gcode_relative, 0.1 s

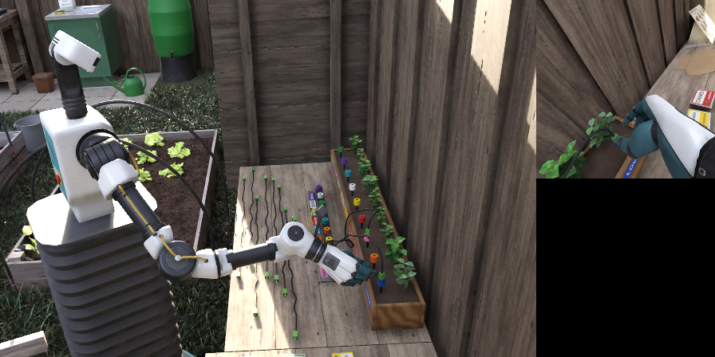R 529 -665 171, 84 -12 -53, -14 -99 0, 11, tips 15 28 124, 15 65 125, 7 43 71, -10 41 63, -22 39 57. Base. Camera -247 -1540 1066, 43 77 -47, 86 -51 -6

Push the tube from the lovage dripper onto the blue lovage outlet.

G91 G1 X-11.5 Y8.2 Z16.3 A0.2 B0.4 C-0.7 S10.2
